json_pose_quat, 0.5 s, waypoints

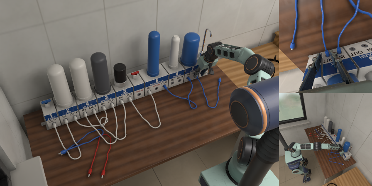R 718 -228 75, 33 -1 -94, 0 100 -1, 37. Base. Camera -316 605 1298, 62 -26 -74, -39 -92 -1
{"arm": {"position": [0.718, -0.228, 0.075], "rotation": [0.166, -0.002, 0.986, -0.003], "gripper": 0.037}, "base": [0.000, 0.000, 0.000]}

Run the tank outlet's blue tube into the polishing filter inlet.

{"arm": {"position": [0.682, -0.306, 0.105], "rotation": [0.157, 0.221, 0.962, -0.039]}}
